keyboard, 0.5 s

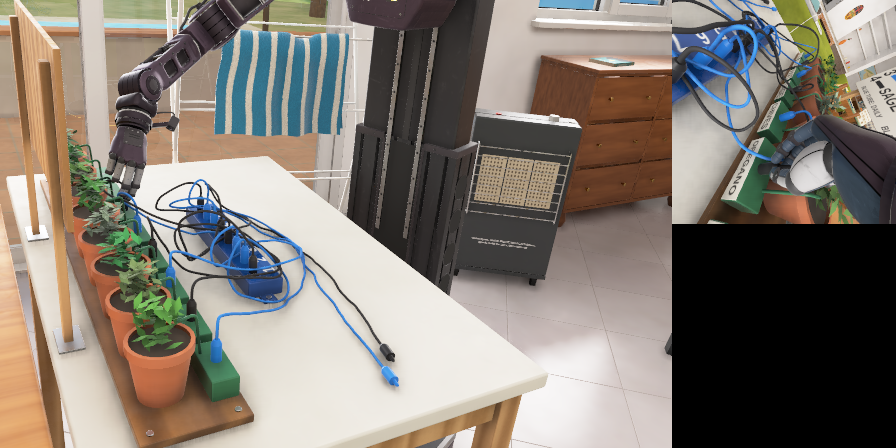R -347 461 1113, -28 95 -12, 35 -1 -94, 2, tips 13 32 104, 20 48 105, 5 47 104, -8 34 52, -17 34 47. Base. Camera 536, 4 40 92, 100 -9 0

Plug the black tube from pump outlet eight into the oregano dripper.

> r6 s1 z13 thumb 0 -13 3 index 0 9 2 middle 0 8 2 ring 0 0 1 little 0 0 1
